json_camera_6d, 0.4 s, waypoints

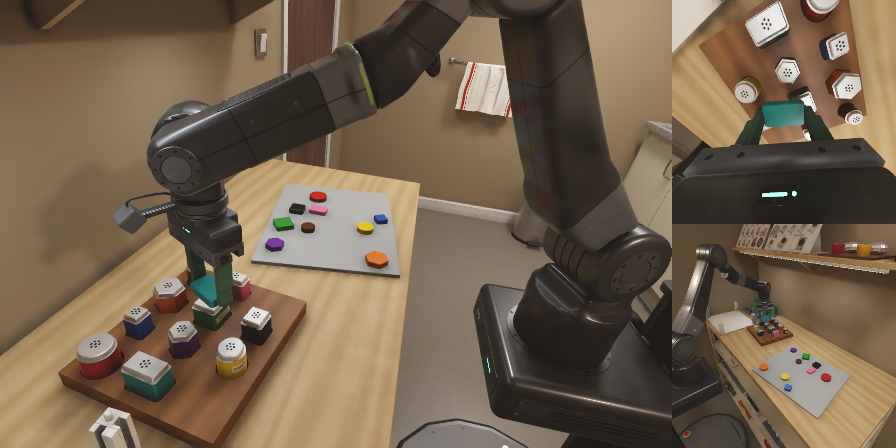R -185 92 548, -7 86 50, -76 -37 54, 57. Camera 497, 8 -86 -50
{"arm": {"position": [-0.185, 0.092, 0.548], "rotation": [-0.652, 0.338, -0.679, -0.755, -0.375, 0.538], "gripper": 0.057}}

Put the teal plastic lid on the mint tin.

{"arm": {"position": [-0.246, 0.135, 0.466], "rotation": [-0.352, 0.446, -0.823, -0.933, -0.237, 0.271], "gripper": 0.046}}
